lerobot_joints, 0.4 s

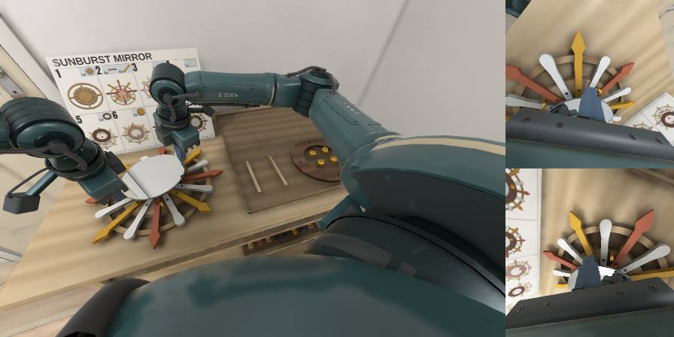R joints 89 35 -83 100 -101 86 141, 512 -108 867, 26 9 -96, -93 -24 -28, 0. L joints 124 17 -124 105 -78 62 4, 464 63 865, 25 5 -97, 93 26 26, 0. Torso joints 259. Base. Head -37 46. Camera 94 -49 1188, 56 -42 -72, -61 -80 0
{"right_j1.pos": 89.1, "right_j2.pos": 34.8, "right_j3.pos": -82.8, "right_j4.pos": 100.4, "right_j5.pos": -101.3, "right_j6.pos": 85.6, "right_j7.pos": 140.9, "right_grip.pos": 0, "left_j1.pos": 124.1, "left_j2.pos": 16.8, "left_j3.pos": -123.9, "left_j4.pos": 104.9, "left_j5.pos": -77.8, "left_j6.pos": 62.1, "left_j7.pos": 4.3, "left_grip.pos": 0, "t1.pos": 258.7, "forward.pos": 0.0, "left.pos": 0.0, "turn_left.pos": 0.0, "pan.pos": -37.3, "tilt.pos": 45.8}

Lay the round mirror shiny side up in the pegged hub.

{"right_j1.pos": 86.3, "right_j2.pos": 34.2, "right_j3.pos": -83.6, "right_j4.pos": 100.7, "right_j5.pos": -102.9, "right_j6.pos": 82.4, "right_j7.pos": 141.7, "right_grip.pos": 0, "left_j1.pos": 121.6, "left_j2.pos": 16.4, "left_j3.pos": -125.0, "left_j4.pos": 105.3, "left_j5.pos": -81.4, "left_j6.pos": 58.4, "left_j7.pos": 6.4, "left_grip.pos": 0, "t1.pos": 258.8, "forward.pos": -0.1, "left.pos": -0.1, "turn_left.pos": 0.0, "pan.pos": -37.2, "tilt.pos": 45.8}
